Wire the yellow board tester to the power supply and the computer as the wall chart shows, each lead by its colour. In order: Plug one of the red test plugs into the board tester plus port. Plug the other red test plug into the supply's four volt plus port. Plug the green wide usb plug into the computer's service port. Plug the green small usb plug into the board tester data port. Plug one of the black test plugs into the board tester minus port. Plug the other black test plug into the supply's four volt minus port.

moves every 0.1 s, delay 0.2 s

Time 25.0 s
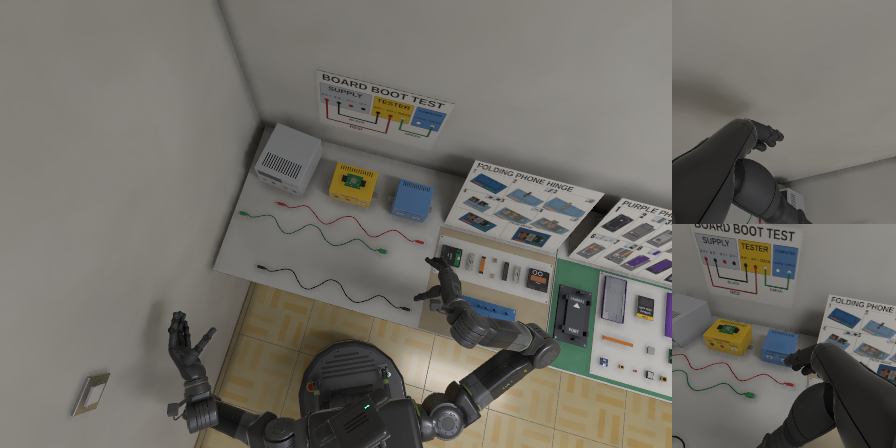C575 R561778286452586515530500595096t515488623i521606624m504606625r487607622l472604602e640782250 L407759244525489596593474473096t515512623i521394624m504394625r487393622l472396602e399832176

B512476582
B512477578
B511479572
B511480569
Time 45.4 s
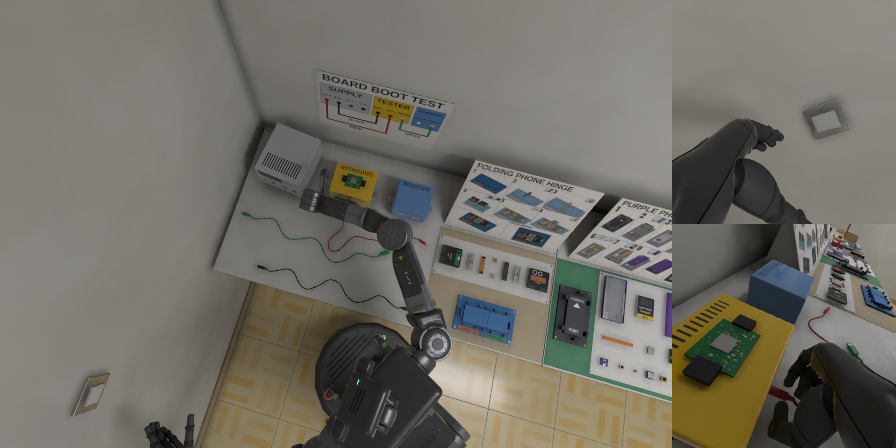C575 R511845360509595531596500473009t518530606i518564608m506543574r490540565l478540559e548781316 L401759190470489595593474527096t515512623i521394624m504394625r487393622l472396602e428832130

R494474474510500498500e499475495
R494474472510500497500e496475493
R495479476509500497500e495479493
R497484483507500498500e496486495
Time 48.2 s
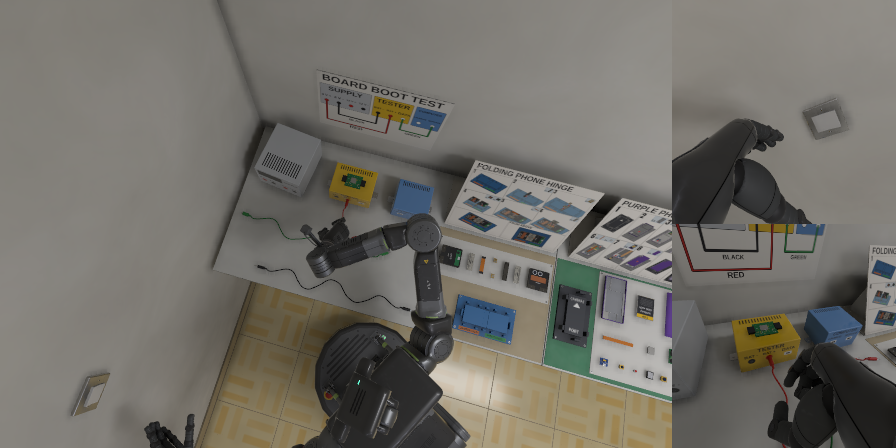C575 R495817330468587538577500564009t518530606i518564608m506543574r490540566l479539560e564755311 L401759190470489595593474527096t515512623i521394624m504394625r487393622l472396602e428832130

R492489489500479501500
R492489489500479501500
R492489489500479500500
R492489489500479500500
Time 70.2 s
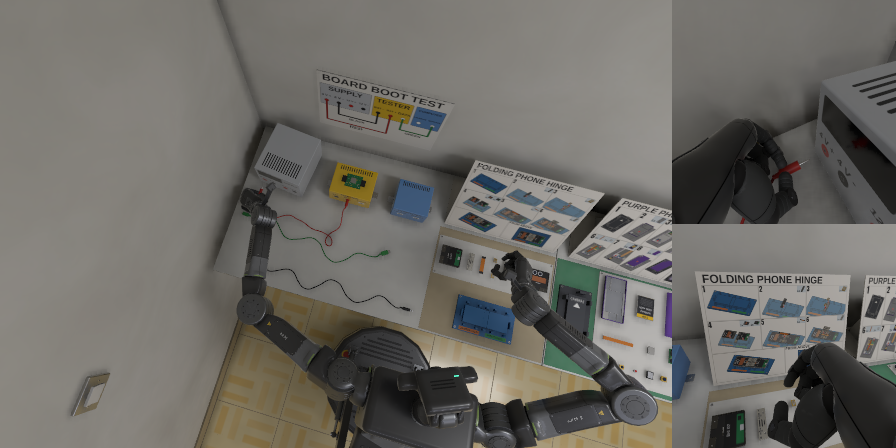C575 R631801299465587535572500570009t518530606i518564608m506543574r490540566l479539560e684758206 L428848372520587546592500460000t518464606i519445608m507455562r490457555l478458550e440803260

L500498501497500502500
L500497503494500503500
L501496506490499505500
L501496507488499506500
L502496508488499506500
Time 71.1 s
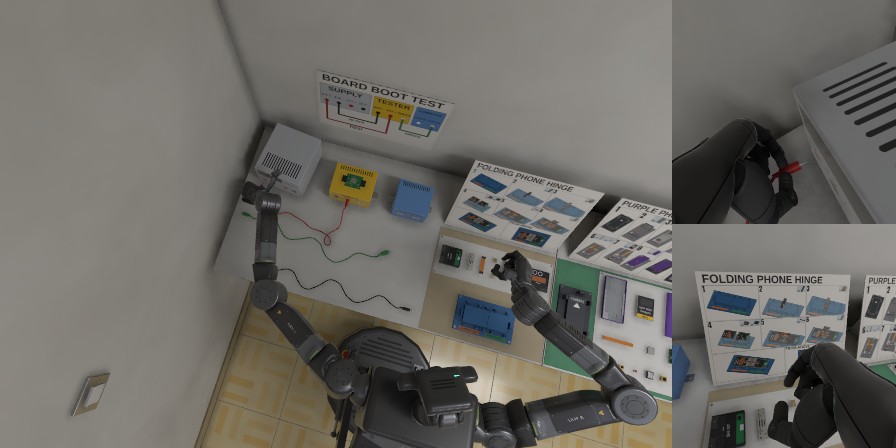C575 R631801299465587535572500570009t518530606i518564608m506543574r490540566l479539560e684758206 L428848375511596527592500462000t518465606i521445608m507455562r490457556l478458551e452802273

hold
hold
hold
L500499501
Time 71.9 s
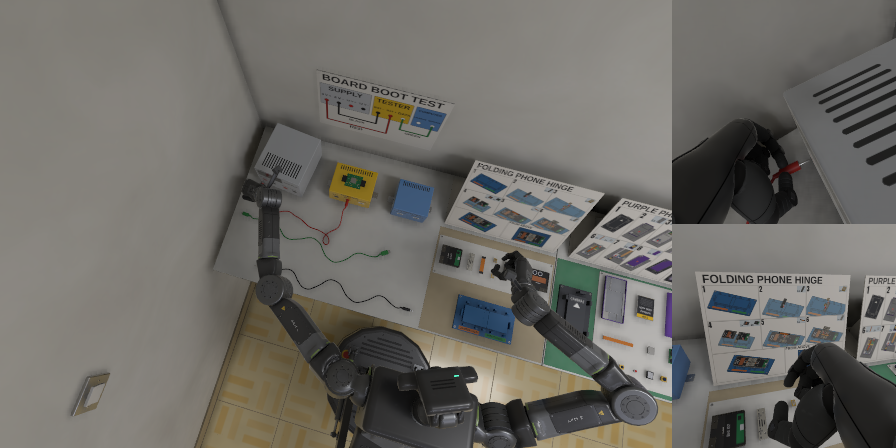C575 R631801299465587535572500570009t518530606i518564608m506543574r490540566l479539560e684758206 L428848377510596526592500462000t518464606i520445608m507455562r490457556l478458551e455802276

L503498503
Lt502489494i501511493
Lt503487492i502513491
L502498501t503485491i502515490
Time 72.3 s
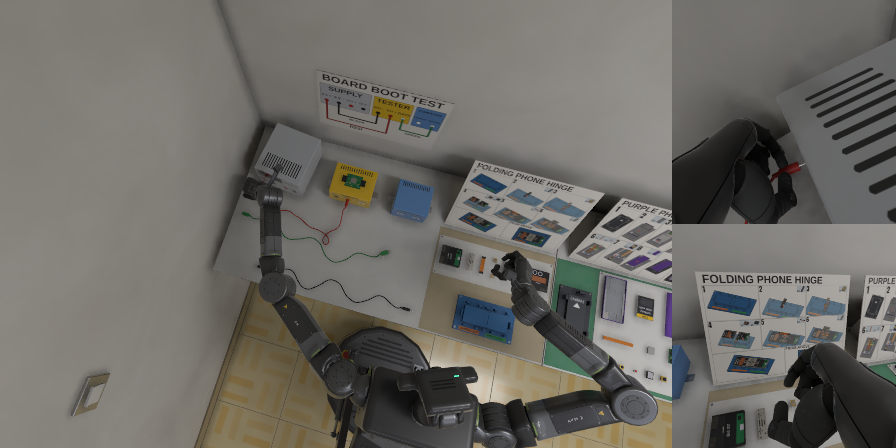C575 R631801299465587535572500570009t518530606i518564608m506543574r490540566l479539560e684758206 L429848378510596526593500462000t517464606i520445608m507455562r490457556l478458551e457802277

Lt504482489i502517488
Lt504480488i504518487
Lt505478486i505519485
hold
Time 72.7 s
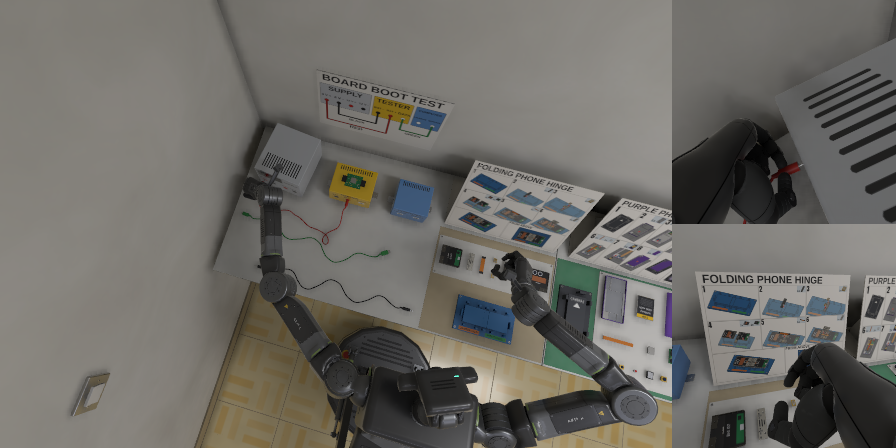C575 R631801299465587535572500570009t518530606i518564608m506543574r490540566l479539560e684758206 L429848379510596526592500462000t517464606i519446608m507455562r490457556l478458551e457802277

hold
L503498501
L504497503
L505496504500496500500
L506496504500493500500
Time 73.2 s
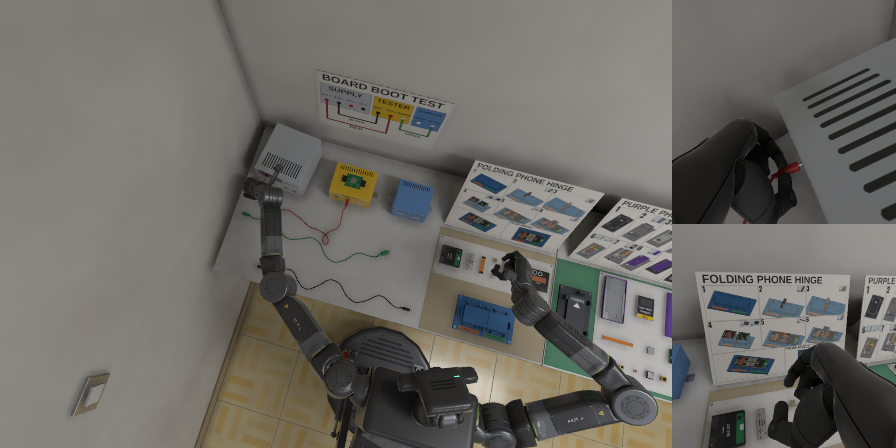C575 R631801299465587535572500570009t518530606i518564608m506543574r490540566l479539560e684758206 L429848379510596526592500462000t517464606i519445608m507455562r490457556l478458551e458802278

L506497503501493500500
hold
L503499504501503500500
L502498505500508500500
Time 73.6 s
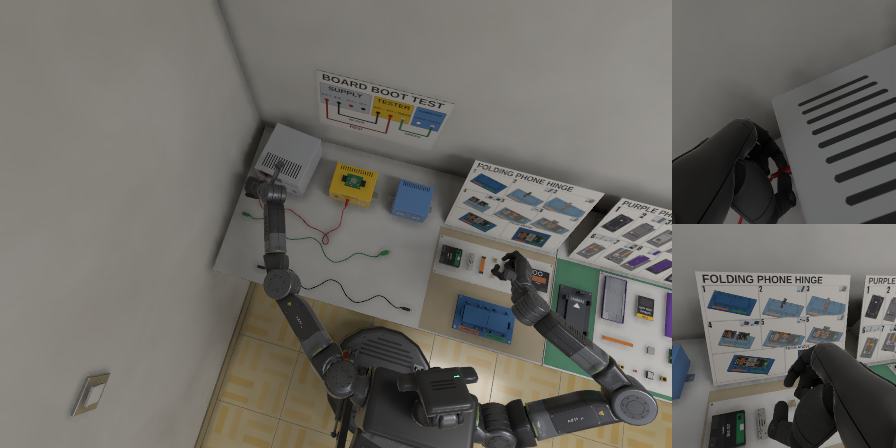C575 R631801299465587535572500570009t518530606i518564608m506543574r490540566l479539560e684758206 L430848379508596527595501469000t517464606i519445608m507455562r490457556l478458551e461802280

L502498505500509500500
L504497505
L505497505501498500500
L507497505501492499500
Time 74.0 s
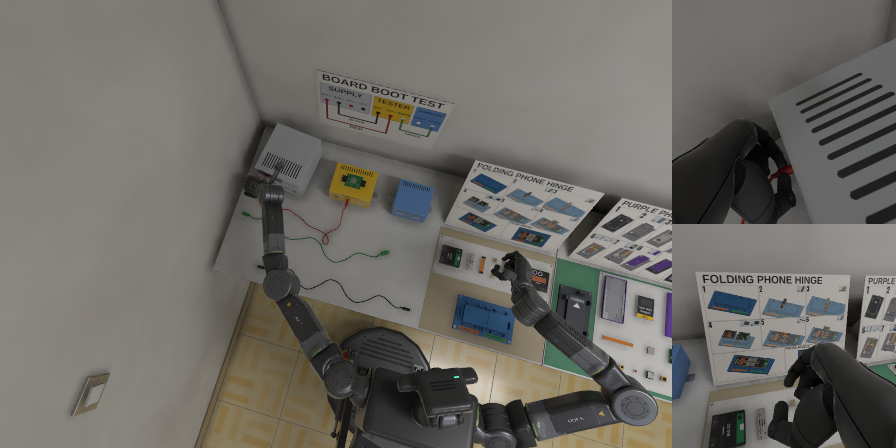C575 R631801298465587535572500570009t518530606i518564608m506543574r490540566l479539560e684758206 L429848380510596525592501461000t516464606i519446608m507455562r490457556l478458551e460802279

L508497505501489499500
L509498505500489500500t505479486i505520485
L508498506500495500500
L507498506500501500500
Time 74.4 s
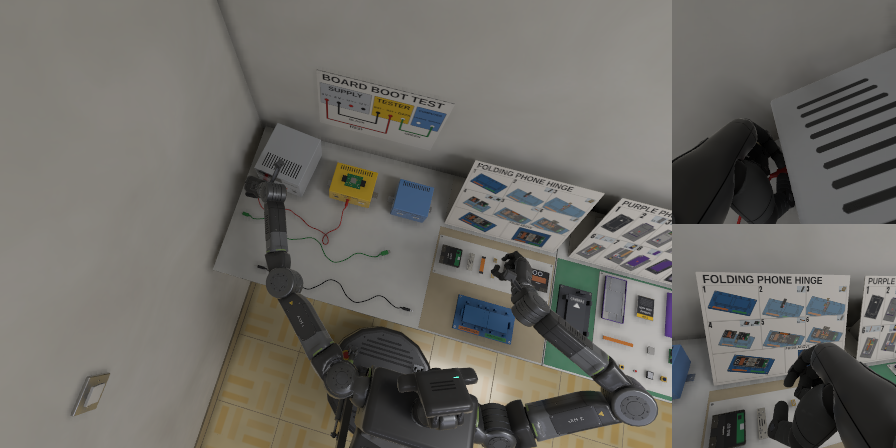C575 R631800298465587535572500570009t518530606i518564608m506543574r490540566l479539560e684758206 L430848380507596527596501473000t515464606i519445608m507455562r490457556l478458551e464801282

L505499505500505500500
L504498505501506500500
L504498505501505500500
hold
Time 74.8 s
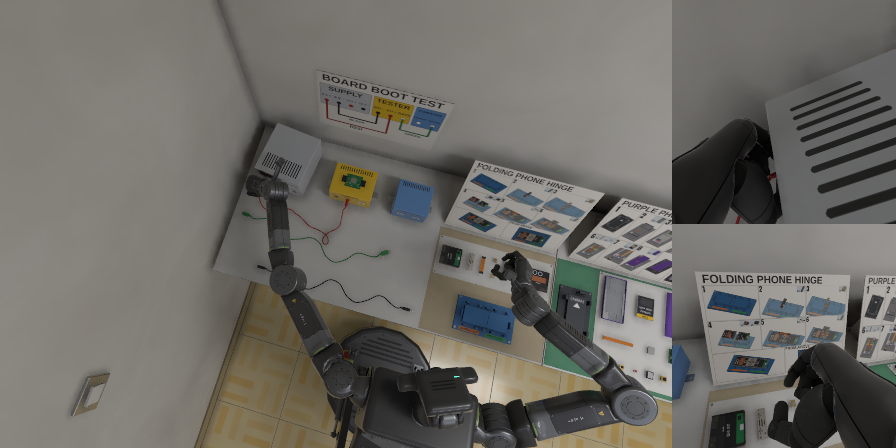C575 R631800298465587535572500570009t518530606i518564608m506543574r490540566l479539560e684758206 L430848381508596526595501470000t515464606i519446608m507455562r490457556l478458551e465801283

hold
L504498503500502499500
L503498501500504499500
L502498500500505500500
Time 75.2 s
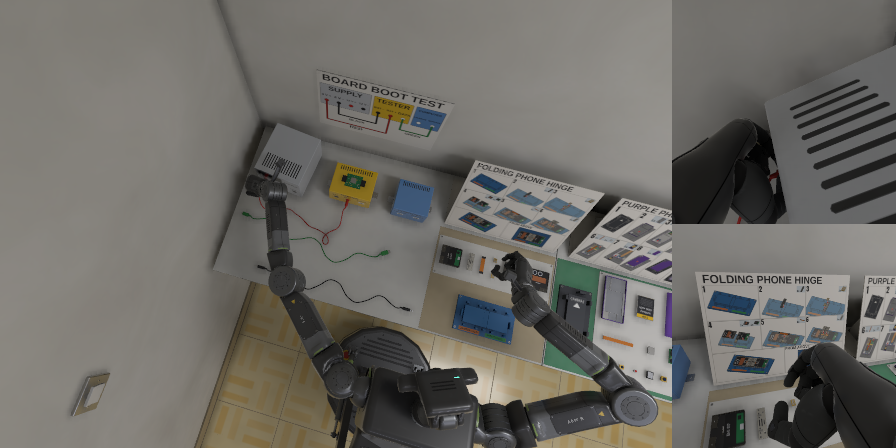C575 R631800298465587535572500570009t518530606i518564608m506543574r490540566l479539560e684758206 L430848381508596526595501468000t515464606i519446608m507455562r490457556l478458551e464801282

L501498499501505500500
L501498499
L501498499500502499500t504483490i504516489
L502498499t501494497i501506497
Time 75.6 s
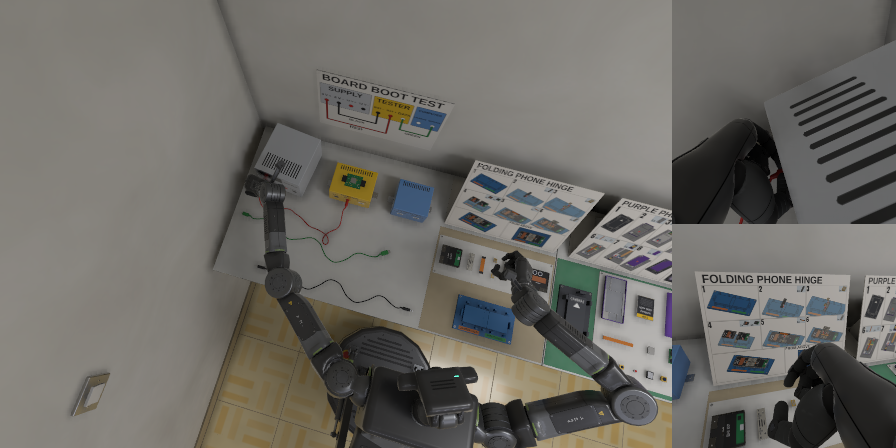C575 R631801299465587535572500570009t518530606i518564608m506543574r490540566l479539560e684758206 L430848381510596526593501463000t516464606i519446608m507455562r490457556l478458551e461802280

L502498500500501500500t499500500i500499500
Lt499501500i500499500
Lt500502500i500498500
Lt500503500i500498500
Lt500506500i499493499m500500502r500501501l500501501
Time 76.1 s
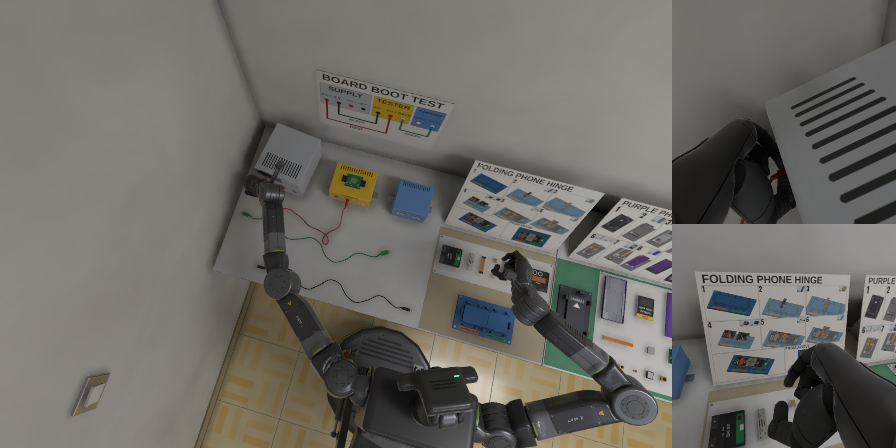C575 R631801299465587535572500570009t518530606i518564608m506543574r490540566l479539560e684758206 L430847381510596526592501462001t515466607i519444608m507455562r490457556l478458551e461801280

Lt501508500i499491499m500501506r500500503l500500503
L501498498t501504500i499494500m500502507r500501504l500501503
Lt502499500m500501507r500504505l501502506
Lm500500506r500502506
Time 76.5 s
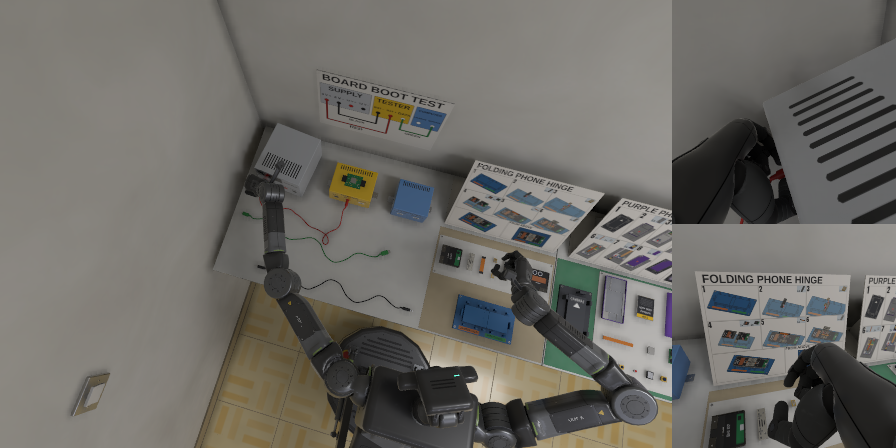C575 R631801299465587535572500570009t518530606i518564608m506543574r490540566l479539560e684758206 L430848381510596526592500461012t516473606i518436607m507456567r490457558l478459553e461801280

L500495497l500500503
L500492496r500499503l500500502
L498486493501500500500r500500502
L497482490502500499500
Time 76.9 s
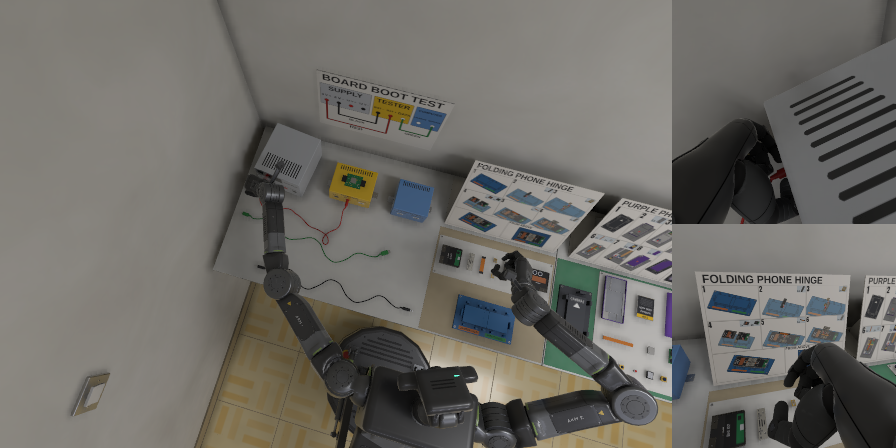C575 R631801299465587535572500570009t518530606i518564608m506543574r490540566l479539560e684758206 L430847381510596526592500461011t517471606i517435608m507457573r490459564l478460558e460801279

L494478484505500497500
L492475478509500496500
L490473473512500495500
L491473472513500494500
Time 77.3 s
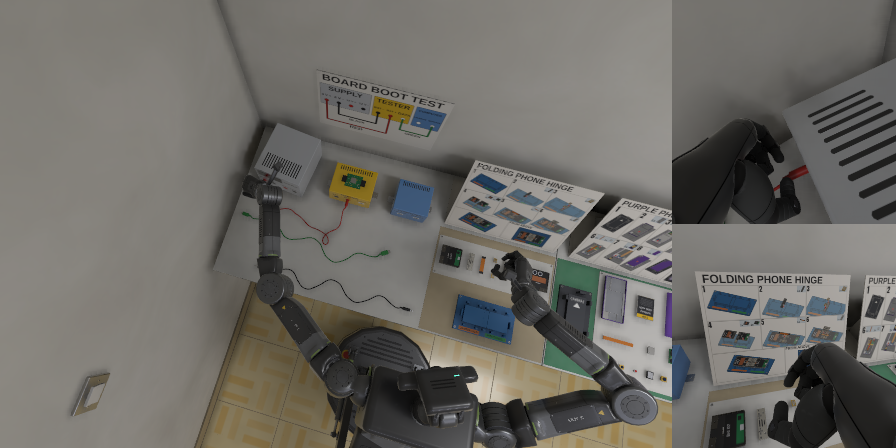C575 R631801299465587535572500570009t518530606i518564608m506543574r490540566l479539560e684758206 L429841377512595530592500462010t518471606i517435608m507457574r490460566l478461559e449800271

L493478477511500495500
L495484483508500496500
L498491491
hold
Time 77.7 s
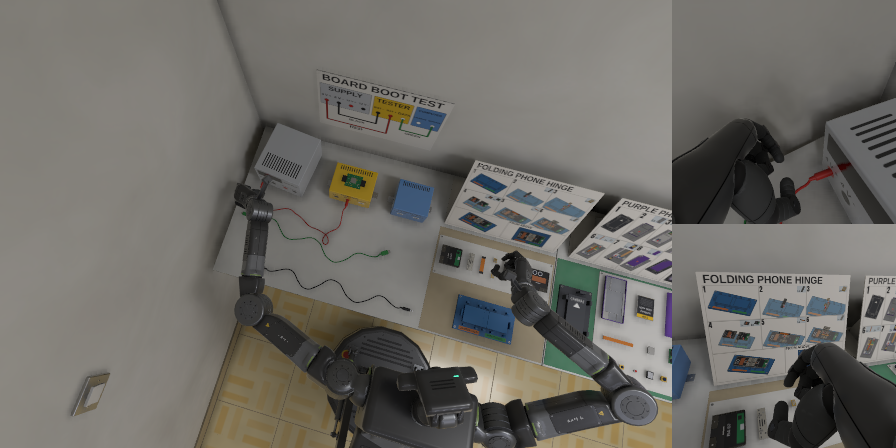C575 R631800298465587535572500570009t518530606i518564608m506543574r490540566l479539560e684758206 L425832368517588545593501462010t518471606i517435608m507457574r490460566l478461559e438798257

hold
hold
hold
L506499496500502500500t500503500i500497500
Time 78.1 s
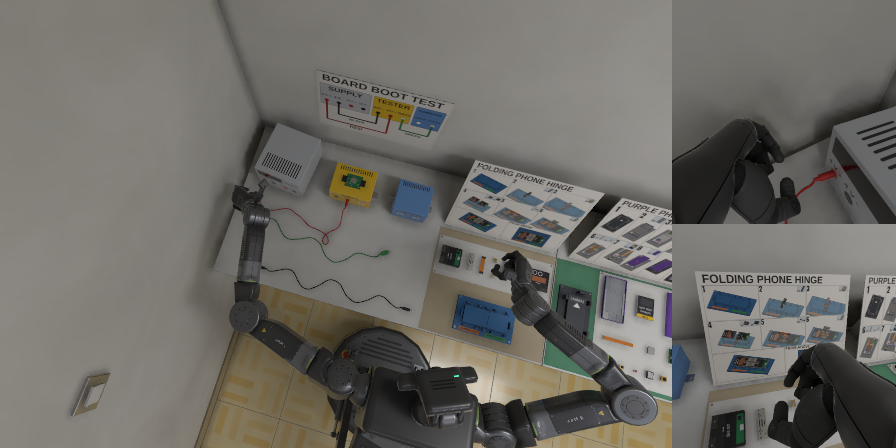C575 R631801299465587535572500570009t518530606i518564608m506543574r490540566l479539560e684758206 L425830367519587546592500462010t518471606i517435608m507457574r490460566l478461559e437797256

L513499492500503500500
L525500487500505501500
L535500482499507501500
L546501478499509501500
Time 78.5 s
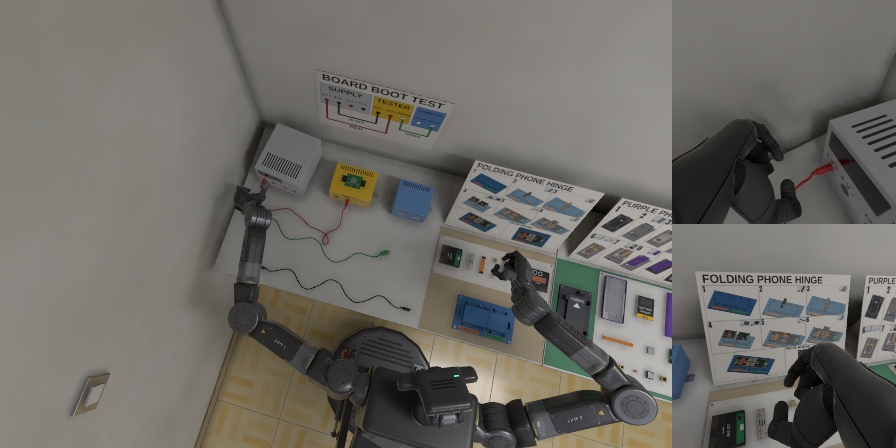C575 R631801299465587535572500570009t518530606i518564608m506543574r490540566l479539560e684758206 L429831365520587546591501459014t518473606i517432608m507457574r490460566l478461559e435797253

L551501475498511501500
L555501473498512502500
L556500473498512502500
L557500472498512502500
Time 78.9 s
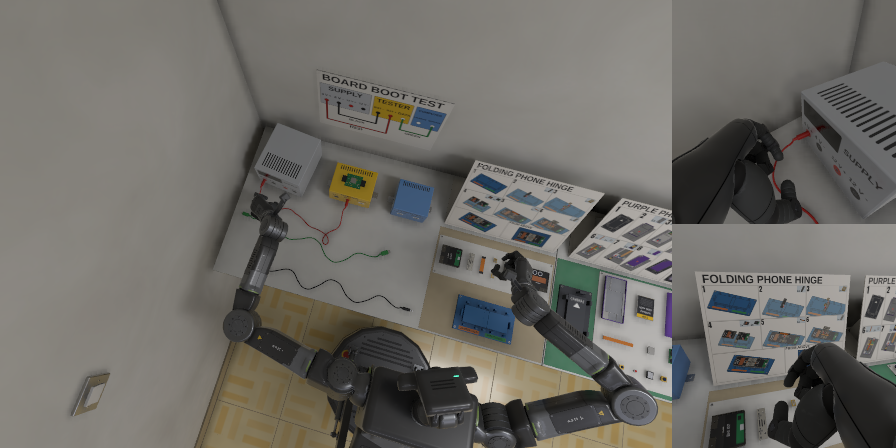C575 R631801299465587535572500570009t518530606i518564608m506543574r490540566l479539560e684758206 L448831356524588541585502447015t518474606i517432608m507457574r490460566l478461559e432795248

L557499473498512501500
L557499472498512501500
L557499472498512501500
L557499472498512502500
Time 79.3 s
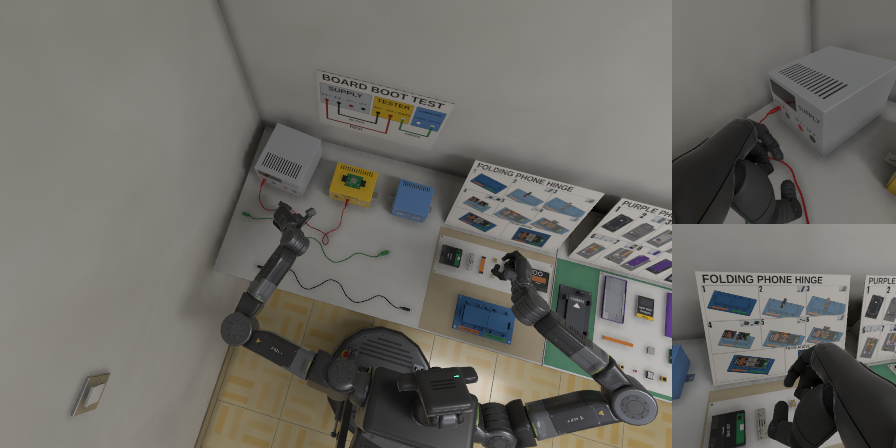C575 R631801299465587535572500570009t518530606i518564608m506543574r490540566l479539560e684758206 L470832346528589535576502435015t518474606i517432608m507457574r490460566l478461559e432795246

L557499473498512502500
L557500473498512502500
L557500473498511501500e512505520
L556500473498511501500
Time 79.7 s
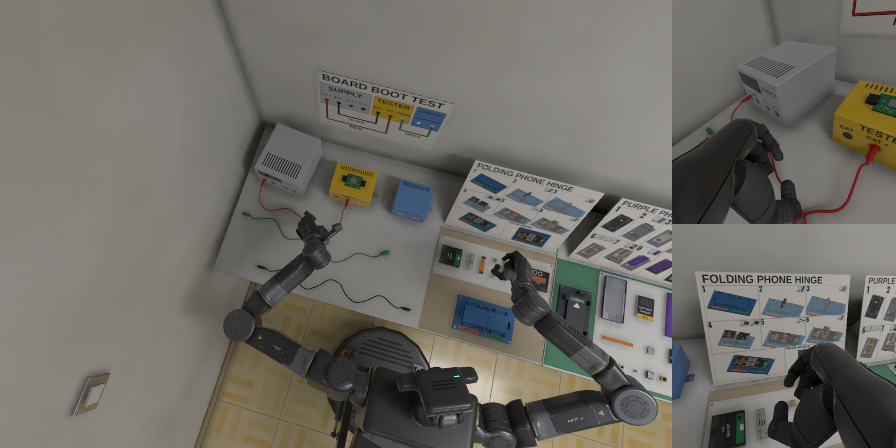C575 R631801299465587535572500570009t518530606i518564608m506543574r490540566l479539560e684758206 L492832336530591529565503424015t518474606i517432608m507457574r490460566l478461559e434797251

L557499473498512501500
L556500473498512502500
L556501473498512502500
L553506474498511502500
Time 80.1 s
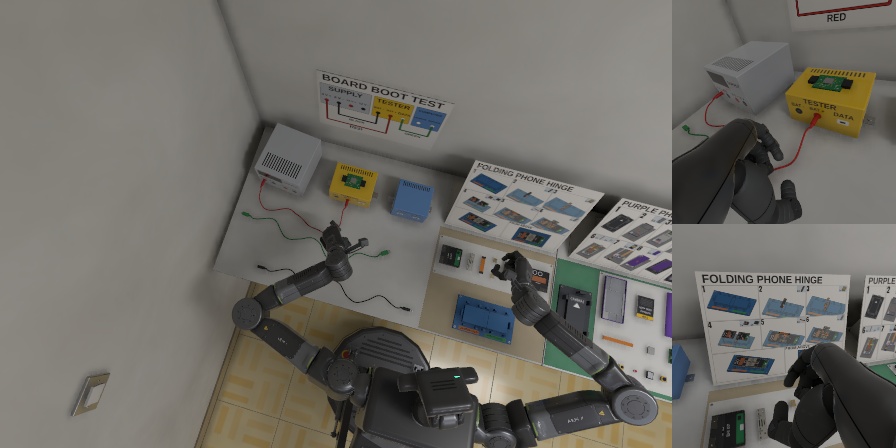C575 R631801299465587535572500570009t518530606i518564608m506543574r490540566l479539560e684758206 L514833325532592522552502415015t518474606i517432608m507457574r490460566l478461559e440800260

L551512475498511501500
L544517479498510501500
L536520482498509501500
L526517487499507501500
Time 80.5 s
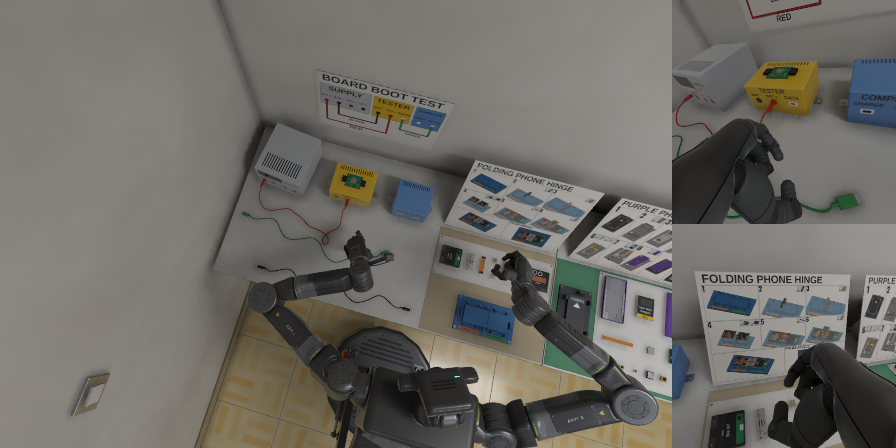C575 R631801299465587535572500570009t518530606i518564608m506543574r490540566l479539560e684758206 L533837316533593515540501408015t518474606i517432608m507457574r490460566l478461559e451806271

L517512491500505501500
L508506495
L502502498500501500500
hold
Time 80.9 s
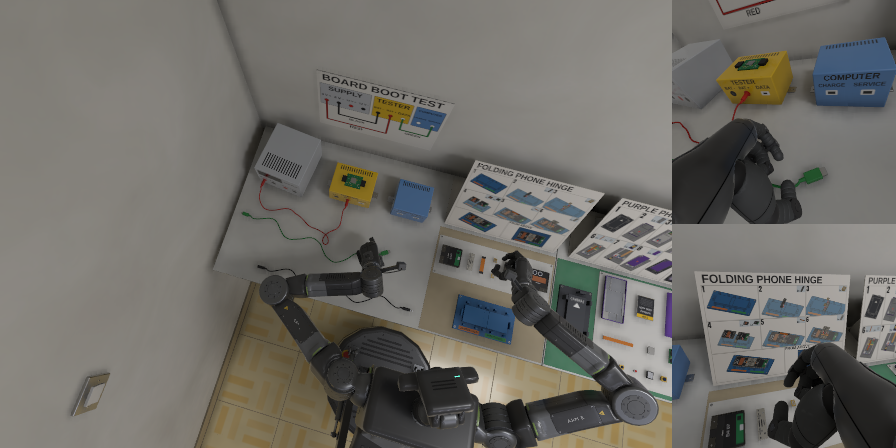C575 R631801299465587535572500570009t518530606i518564608m506543574r490540566l479539560e684758206 L541843313532594512533500406015t518474606i517432608m507457574r490460566l478461559e456810274

hold
L500499499
hold
hold
L499500499
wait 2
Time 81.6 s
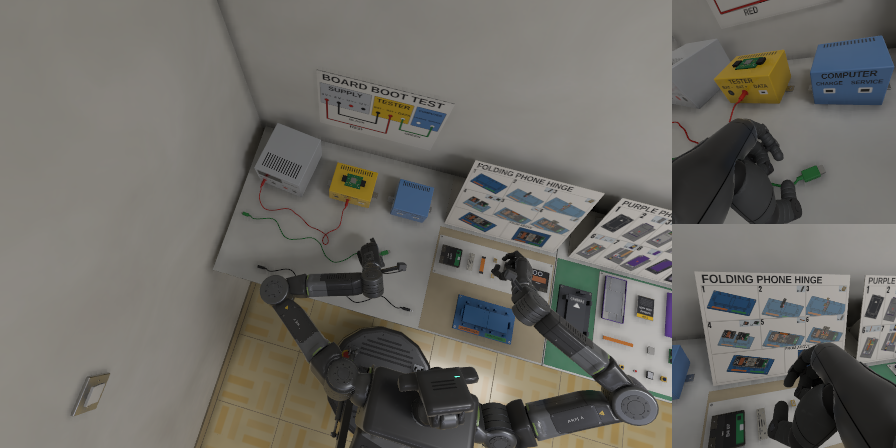C575 R631801299465587535572500570009t518530606i518564608m506543574r490540566l479539560e684758206 L541843313533594512533500406015t518474606i517432608m507457574r490460566l478461559e456810274

hold
L502502500
L504507501500501500500
L508514503500502500500
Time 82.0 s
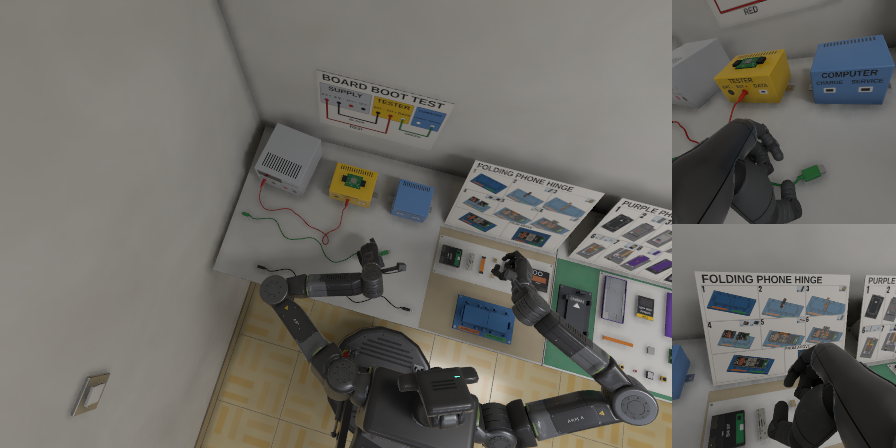C575 R631801299465587535572500570009t518530606i518564608m506543574r490540566l479539560e684758206 L541843313533594512533500406015t518474606i517432608m507457574r490460566l478461559e456810274

L511518505500502500500
L512521506500502500500
L510520505500502500500
L506515503
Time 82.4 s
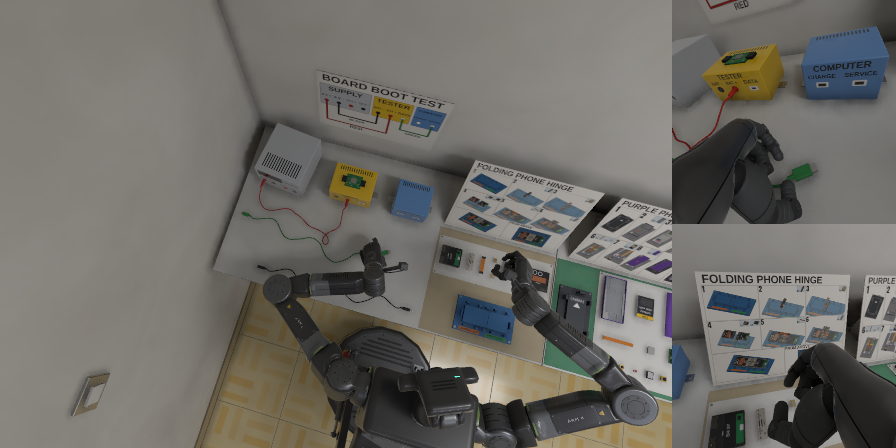C575 R631801299465587535572500570009t518530606i518564608m506543574r490540566l479539560e684758206 L545850315533594510531500405015t518474606i517432608m507457574r490460566l478461559e458813275

L503512500
L501508500
L500505499
L500502499
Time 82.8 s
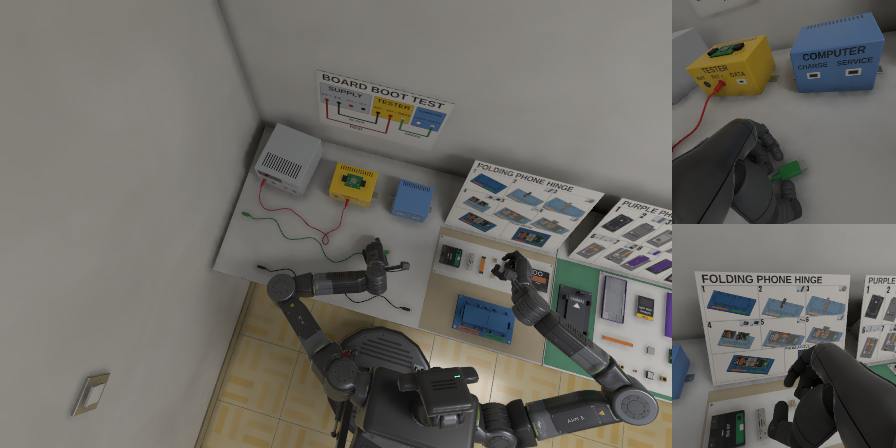C575 R631801299465587535572500570009t518530606i518564608m506543574r490540566l479539560e684758206 L546856316533594510529500404015t518474606i517432608m507457574r490460566l478461559e460816275

hold
hold
Lt500497500i500503500
Lt500495500i500505500
Li500505500
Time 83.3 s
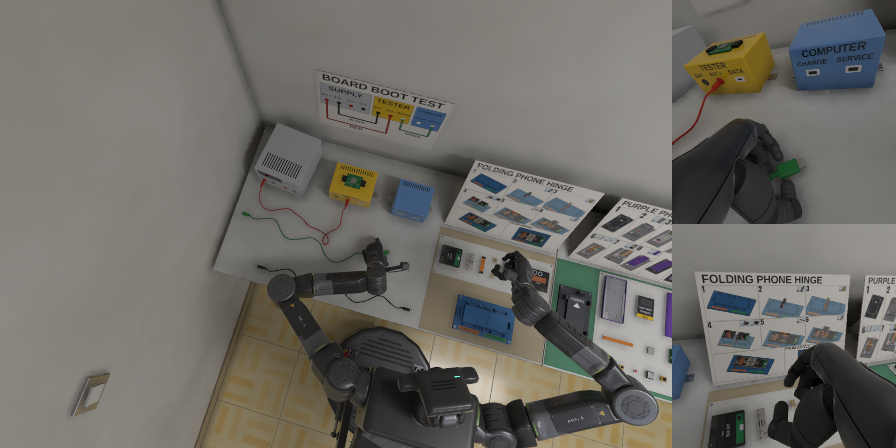C575 R631801299465587535572500570009t518530606i518564608m506543574r490540566l479539560e684758206 L546856316533594510530500404014t518473606i517433608m507457574r490460566l478461559e460816275

Li501505500
Li501505500
Lt500498500i501505500
Li500501500
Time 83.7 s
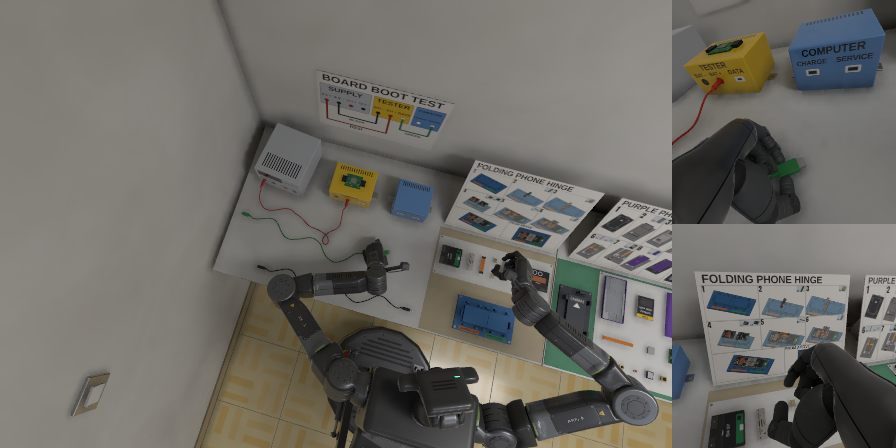C575 R631801299465587535572500570009t518530606i518564608m506543574r490540566l479539560e684758206 L546856315533594510530500404006t518469606i518439608m507457574r490460566l478461559e460816275

Lt500494497i501507496m500500499r500500499l501500499
Lt502485492i503514491m500500497r500500497l501500497
Lt502483490i504517488
Lt501487493i503514492m500500497r500500497l501500497
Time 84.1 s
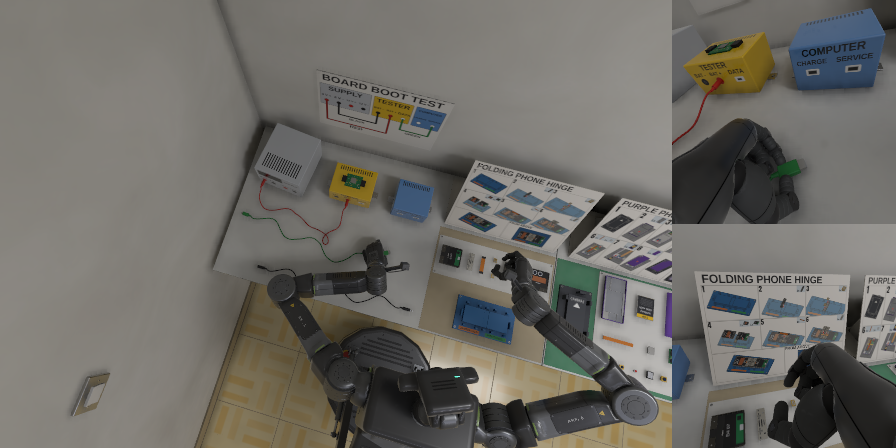C575 R631801299465587535572500570009t518530606i518564608m506543574r490540566l479539560e684758206 L546856316533594510530500404004t518468606i518441608m507456573r490460565l479461558e460816275

Lt500492496i502510495m500500497r500500497
Li502509495m500500497l500500498
Lm500500497r500500497l500500498
Lm500500497l500500498
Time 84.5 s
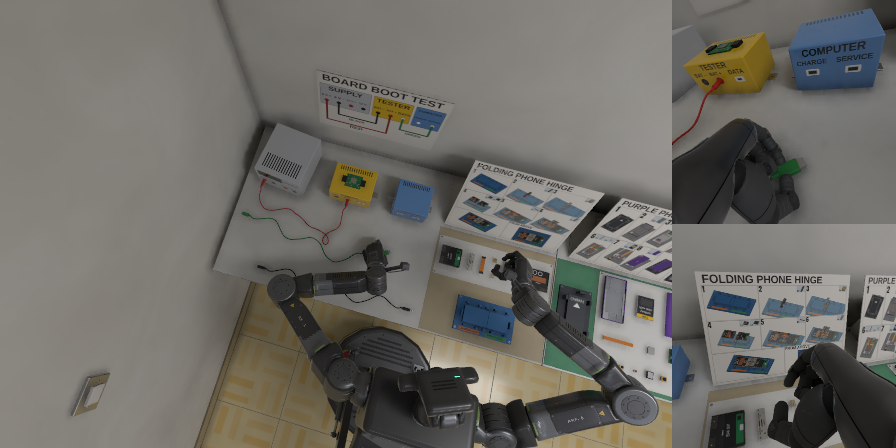C575 R631801299465587535572500570009t518530606i518564608m506543574r490540566l479539560e684758206 L546856315533594510530500404004t518467606i518440608m507456569r491460561l479461555e460816275

Lm500500497r500499497l500499498
L500498500
L500496500m500499498r499499498l500499499
L500491500
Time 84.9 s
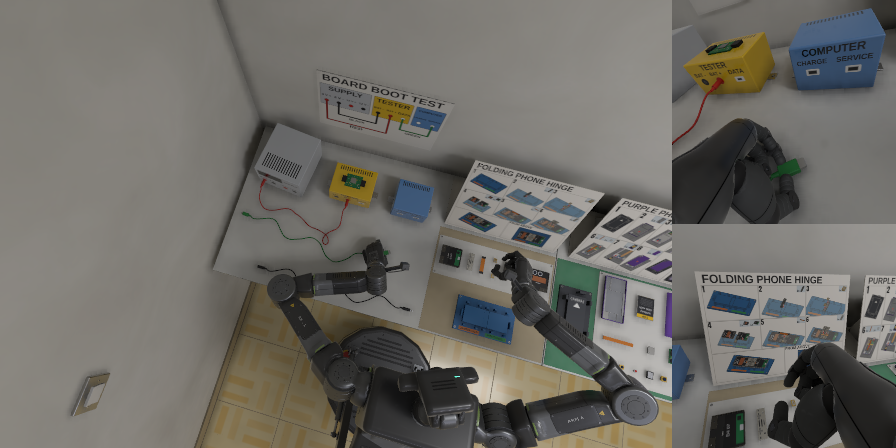C575 R631801299465587535572500570009t518530606i518564608m506543574r490540566l479539560e684758206 L546856316533594510530500404004t518467606i519440608m507456565r491459558l479460552e460816275

L500486499501499500500e502492504
L503482500501496499500t500493496m500499499r500499499l500499499
L506480502501491499500
L511478504501486498500
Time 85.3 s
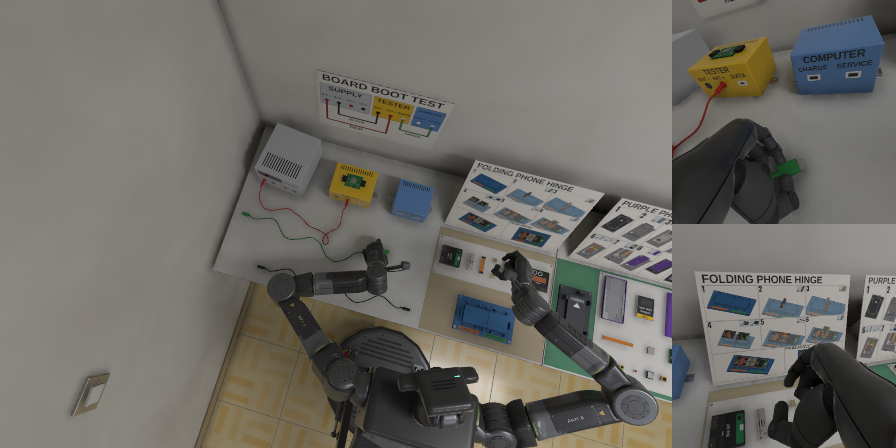C575 R631801299465587535572500570009t518530606i518564608m506543574r490540566l479539560e684758206 L547852316533594511531501405005t518467606i519440608m507455564r490459557l478459552e460814276

L513477506502482498500
L516478506503480498500t500492495i502511494r500499499e537490522
L517479507503479498500t500492496i502510494e538480523
L518481507503479498500t500493496e539474522
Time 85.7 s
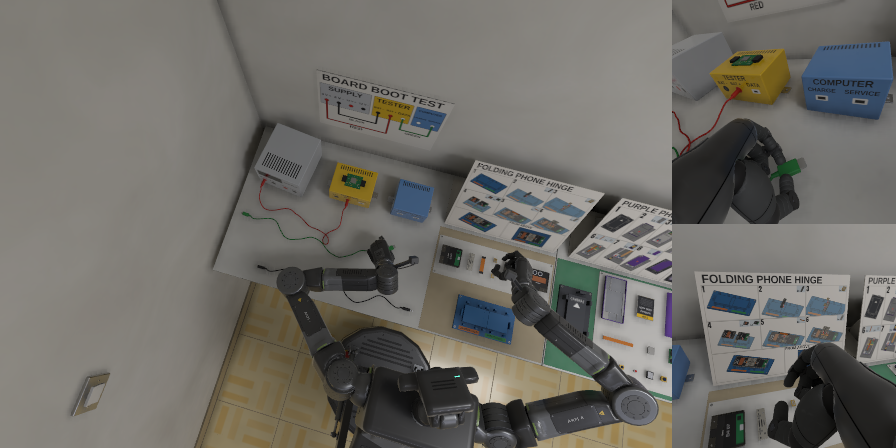C575 R631801299465587535572500570009t518530606i518564608m506543574r490540566l479539560e684758206 L551844318532592520551501414005t518467606i519440608m507455563r490458556l478458551e471813283

L520486509503479497500e542477519
L522493510503479497500e543478516
L523500511503478498500e545480513
L522506510503478498500e545482510
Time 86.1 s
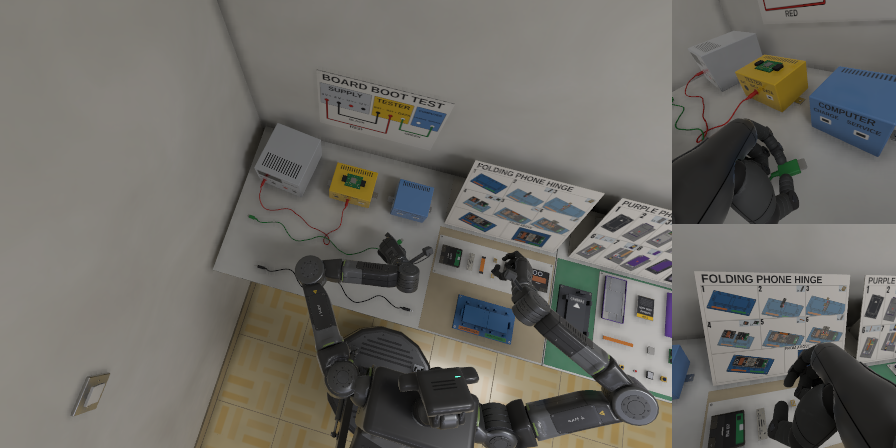C575 R631801299465587535572500570009t518530606i518564608m506543574r490540566l479539560e684758206 L559839323528590533573502432005t518467606i520440608m507455563r490457556l478458551e487804291

L521512509503479498500e543487507
L519516509503480497500e541491504
L518517509502480497500e539495501
L515516510502483497500e535496499
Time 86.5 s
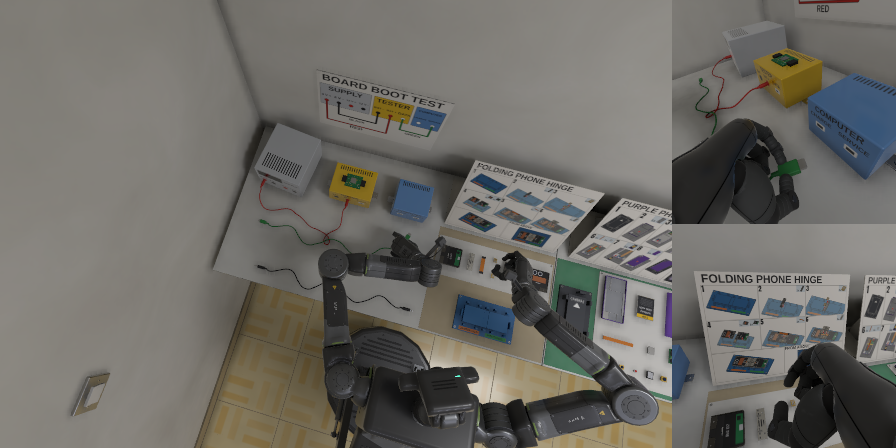C575 R631801299465587535572500570009t518530606i518564608m506543574r490540566l479539560e684758206 L567843327519588543589502455005t518467606i520440608m507455563r490457556l478458551e503798294

L512512511502487498500t501491495i501512493e529494498
L508507511501492499500t501488494i501514492e520492499
L505502509t501486492i502516490e512492499
L502500506t500490495i501512493m500500499e506494500
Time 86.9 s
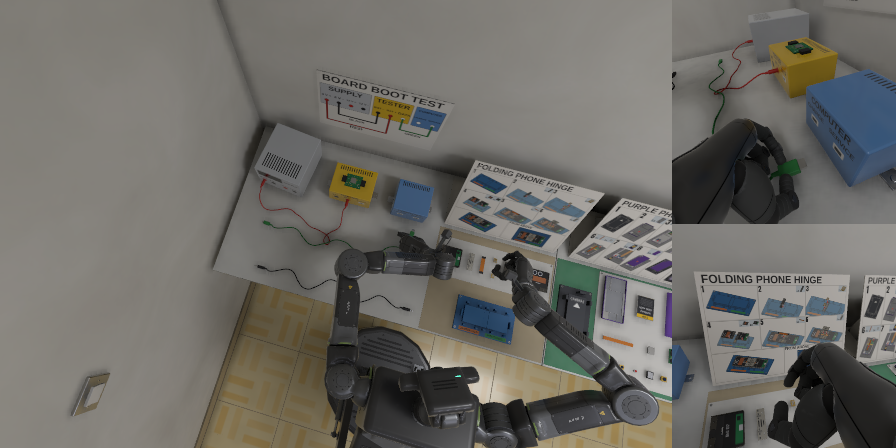C575 R631801299465587535572500570009t518530606i518564608m506543574r490540566l479539560e684757206 L572848332513587548596501473005t518467606i519440608m507455563r490457556l478458551e515796294

L500498503t500493496i500509494
hold
hold
hold
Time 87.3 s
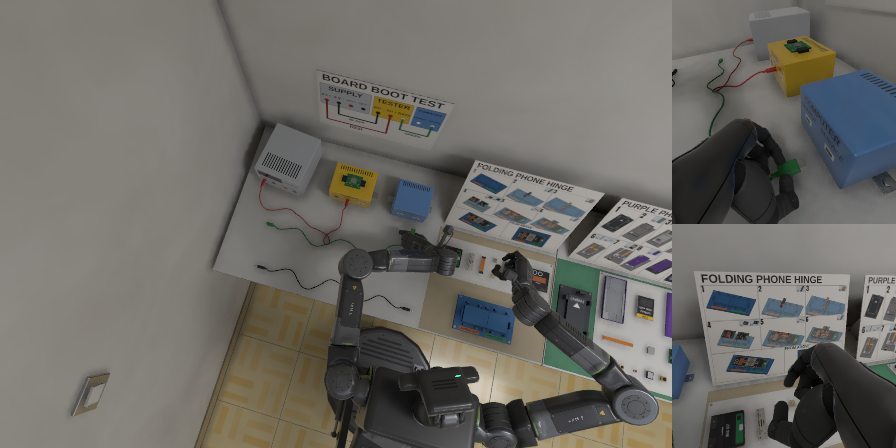C575 R631801299465587535572500570009t518530606i518564608m506543574r490540566l479539560e684758206 L573849334513587548596501474005t518467606i519440608m507455562r490457556l478458551e516795294

hold
hold
hold
L498499500
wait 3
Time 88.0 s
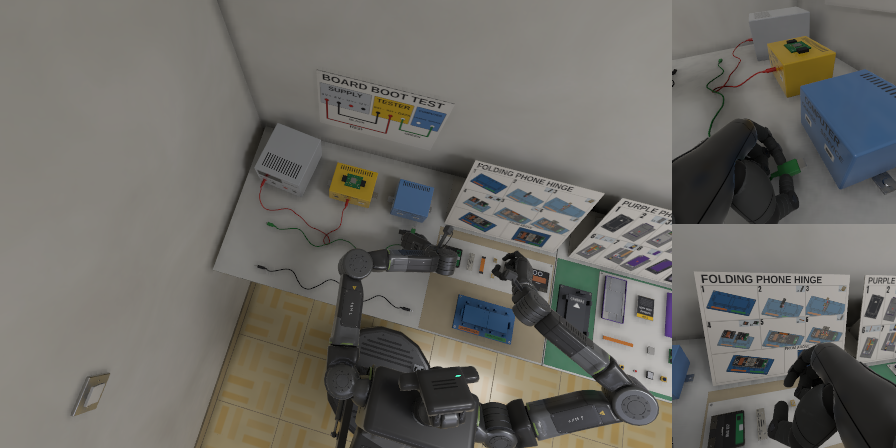C575 R631801299465587535572500570009t518530606i518564608m506543574r490540566l479539560e684758206 L573849334513587548596500473005t518467606i519440608m507455562r490457556l478458551e516794294

L499498501498499500500
L500497504496499502500e506492499
L502495508493500503500e512486498
L503494512491500504500e516486498
